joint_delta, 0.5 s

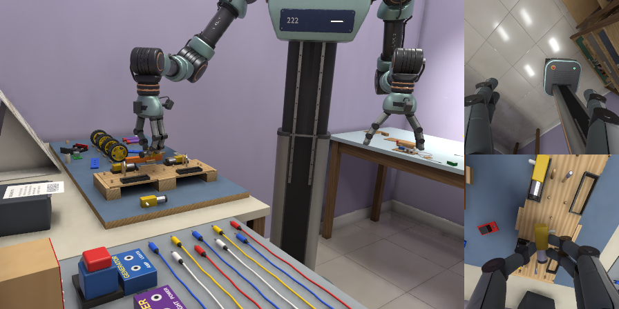R joints 8 32 89 32 -97 -64, 455 -426 121, 0 -1 -100, 45 89 -1, 13, tips 0 -15 145, 12 16 147, -12 14 147. L joints -28 8 137 8 -108 96, 257 256 147, 0 0 -100, 0 -100 0, 126, tips 0 75 145, 12 -74 147, -12 -74 147. Torso joints 934. Base. Camera 1369 -31 379, -95 -17 -27, -18 98 4

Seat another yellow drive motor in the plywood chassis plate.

R500501497502502499487t500515494i500487495m500488495 L502493499492498494500 B501524540
